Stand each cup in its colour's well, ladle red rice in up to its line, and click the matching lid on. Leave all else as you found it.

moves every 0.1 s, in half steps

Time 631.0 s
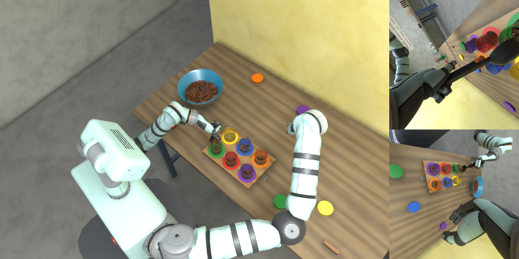C556 R560738396560577524426542552026t513520604i517559605m504559605e531723313 L492765430582533546455487589000t555420566i519466551m504465546e394795426

L505506450539502506500
L503508453537500505500
L502504457533500504500
L501498467529500503500e518502484
L497480497514496502500
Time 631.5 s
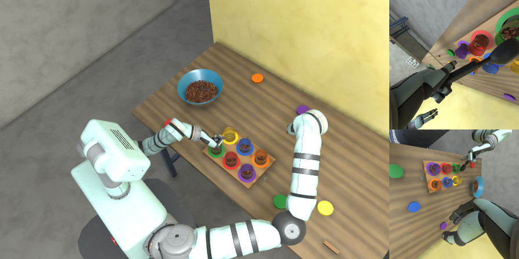C556 R560737396560577524426542552026t513520604i517559605m504559605e531723313 L493766419581520555457456579000t555420566i519466551m504465546e398795422

L490462534498492499500
L479460579490486497500
L469468615484482494500e478486539
L462480633484478492500e466490532
L459488637486474491500e460492529
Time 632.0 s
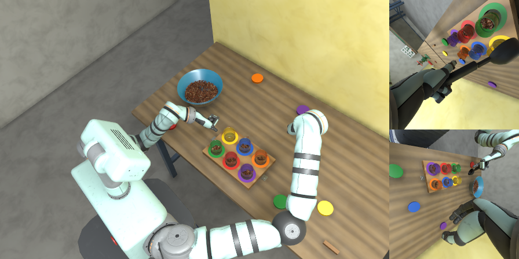C556 R560737396560577524426541552026t513520604i517559605m504559605e531723313 L487759442574522564445465576000t555420566i519466551m504465546e395792430

L459492637486472491500e464490530
L459494640486472491500e471488528
L456496640488472493500e477486525
L454496639488472493500e484484526
L453496638486472491500e490480528
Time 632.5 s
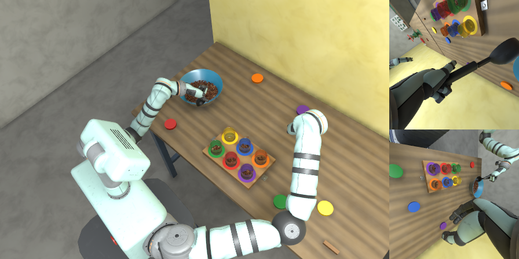C556 R560737396560576524426542552026t513520604i517559605m504559605e531723313 L476758481558527577426479563000t555420566i519466551m504465546e387788438

L452496639486472491500e496478530
L450498638487472494500e500472531
L450500635487472494500e504468532
L452500629488474493500e509466533
L454500618488476493500e512464533
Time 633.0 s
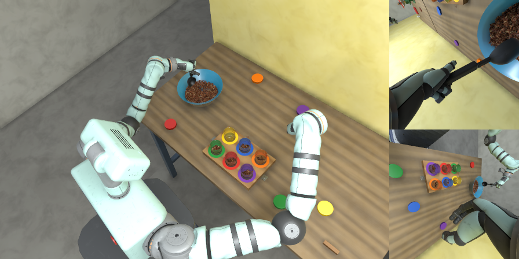C556 R560737396560576524426542552026t513520604i517559605m504559605e531723313 L462758519540534585411492545000t555420566i519466551m504465546e387780447

L465500588491480495500
L477498556495486496500
L487498525498492499500
hold
L500498497
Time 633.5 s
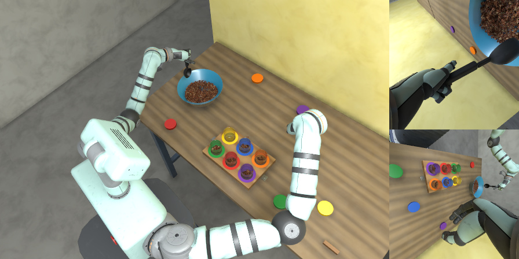C556 R560737396560576524426542552026t513520604i517559605m504559605e531723313 L456759533533537587407497536000t555420566i519466551m504465546e388775451

hold
hold
hold
hold
hold
hold
hold
hold
L498496499
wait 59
L498496499500492500500
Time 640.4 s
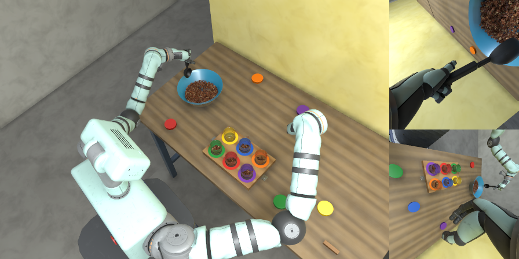C556 R560737396560576524426542552026t513520604i517559605m504559605e531723313 L456759533532537587406497535000t555420566i519466551m504465546e388775451

L497496500500482500500
L496498502500470500500
L493502502500462500500
L494518501502466501500e531522472
L497538500502476501500e526526469
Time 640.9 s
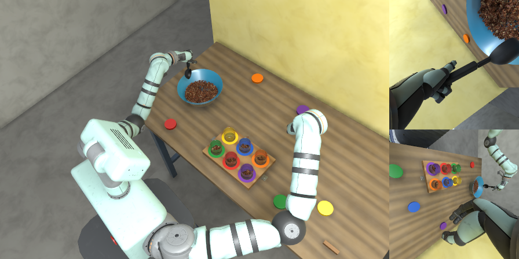C556 R560737396560576524426542552026t513520604i517559605m504559605e531723313 L455762535507537593400496509000t555420566i519466551m504465546e393779447

L501558498502486501500
L505570497
L511564493
L516550493502500501500
L525534492
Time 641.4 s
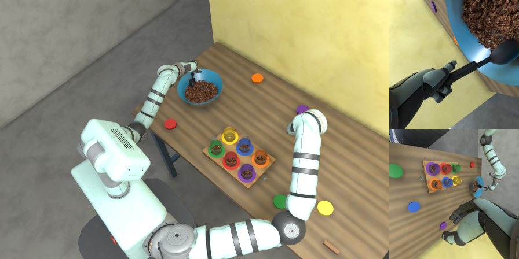C556 R560737396560576524426542552026t513520604i517559605m504559605e531723313 L458779534502536593400495504000t555420566i519466551m504465546e394785440

L532522490500500500500
L537510487498500499500
L540502484498500496500
L538496482498500496500
L535498483498500493500
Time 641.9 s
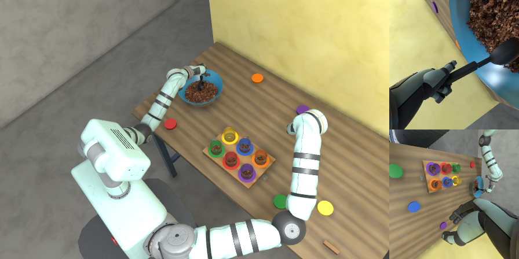C556 R560737396560577524426542552026t513520604i517559605m504559605e531723313 L468782530503537593400498504000t555420566i519466551m504465546e400785438

L531496484496500489500e531496487
L527496486496498486500e527498486
L516498490494498482500e515500492
L506500492492500475500
L493496499489500470500
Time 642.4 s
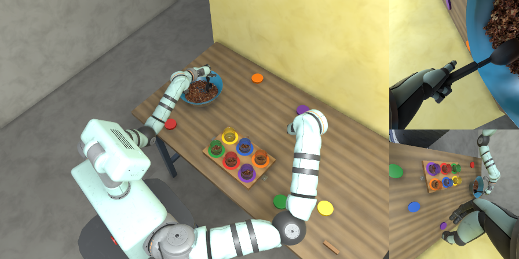C556 R560737396560577524426542552026t513520604i517559605m504559605e531723313 L474782528509542590401515503000t555420566i519466551m504465546e404786435

L483490502487500466500
L487480503490500471500
L497468500493500481500
L501454496498500493500
L501444493502500501500
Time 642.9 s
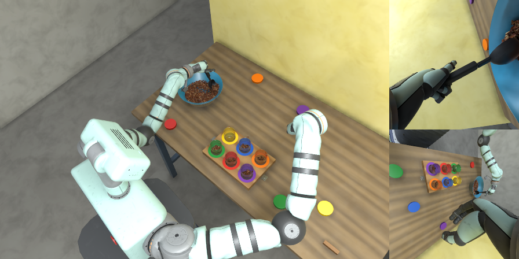C556 R560737396560577524426542552026t513520604i517559605m504559605e531723313 L472775528517546587405532502000t555420566i519466551m504465546e403786435

L483440496500500500500e512490507
L466446500496500492500e498496509
L456458505491500477500e480502509
L455474504485504464500e469506506
L471490488485514462500e463512501
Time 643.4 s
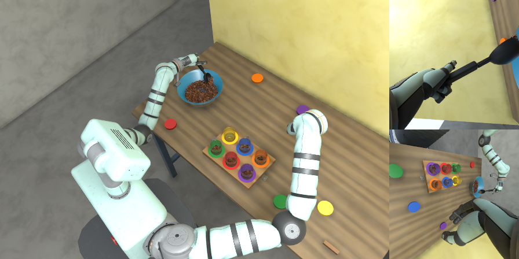C556 R560737396560576524426542552026t513520604i517559605m504559605e531723313 L464764528528548583413550501000t555420566i519466551m504465546e400786437

L492502470485524464500e460514498
L515512450485534472500e463512498
L535516433487542478500e473508498
L552516419492548485500e487504497
L567512407495552491500e504500498
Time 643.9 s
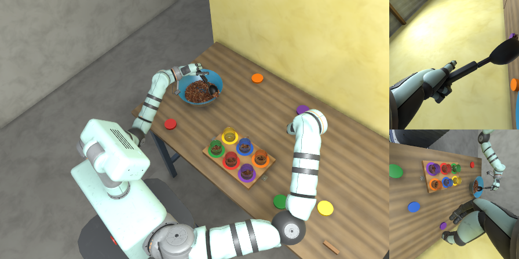C556 R560737396560576524426542552026t513520604i517559605m504559605e531723313 L473768511565548560430568522000t555420566i519466551m504465546e391789436

L576508397498552496500e518496500
L582508389500554500500e528494500
L583508384502554501500
L580506385504550501500
L566502396513540506500
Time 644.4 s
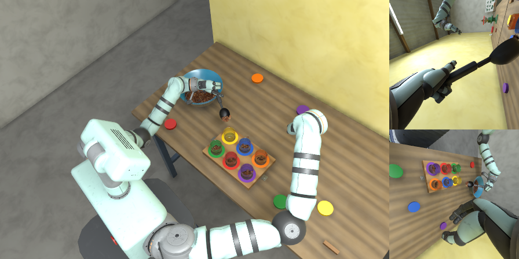C556 R560737396560577524426542552026t513520604i517559605m504559605e531723313 L496771480585547526447567553000t555420566i519466551m504465546e398788435

L549496410525528510500
L530490429537516512500
L518486444542506512500
L511482452542502512500e508500496
L509480455539502512500e510498498
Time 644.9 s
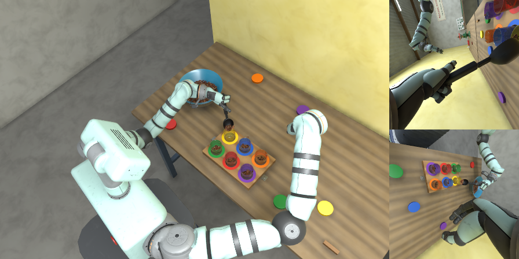C556 R560737396560577524426542552026t513520604i517559605m504559605e531723313 L502768464582546534447537576000t555420566i519466551m504465546e401788434

L510482456538502511500
L512484455539500509500
L510486454539500509500
L510488454538502511500
L510492454538502511500
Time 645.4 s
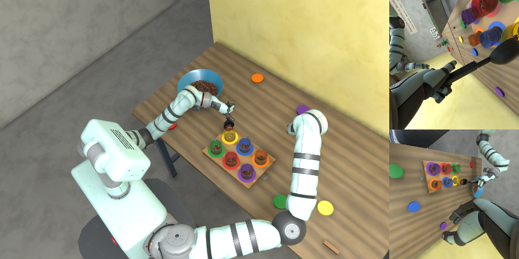C556 R560737396560577524426542552026t513520604i517559605m504559605e531723313 L506765452578538550445502584000t555420566i519466551m504465546e403787433

L511496452538500511500e520500485
L510500451538500511500e521504481
L510504451538500511500
L510508451538500511500
L510508454538500511500
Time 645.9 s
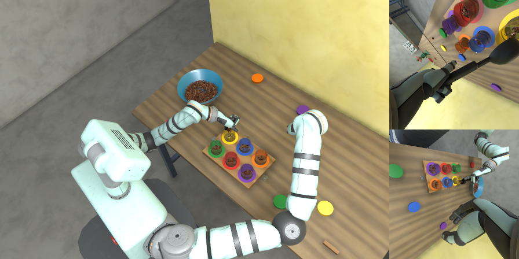C556 R560737396560577524426542552026t513520604i517559605m504559605e531723313 L509766439574525562447466578000t555420566i519466551m504465546e407788429

L507498464530500507500
L500484482519500505500e511486512
L486468520504496501500e499476538
L470458561491490495500
L452466598484484492500
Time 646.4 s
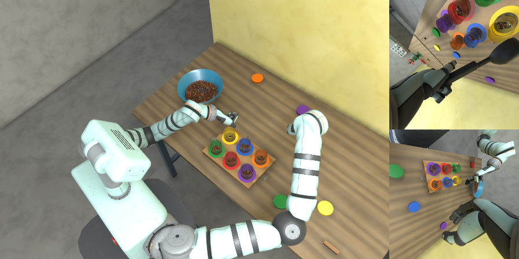C556 R560738396560577524426541552026t513520604i517559605m504559605e531723313 L506760445571521568443460572000t555420566i519466551m504465546e408785434

L440478619484480492500
L433486627485476490500e446496530
L431490630485476490500e450498523
L429494629486476491500e451496522
L428494630486476491500e455490523
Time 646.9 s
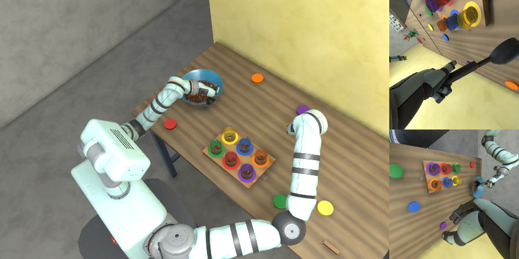C556 R560737396560576524426542552026t513520604i517559605m504559605e531723313 L487758481557526578426475563000t555420566i519466551m504465546e394783443

L427494629486474491500e460486524
L427498629486474491500e465484523
L425498628486476491500e474482522
L425496625486476491500
L427498619486476491500
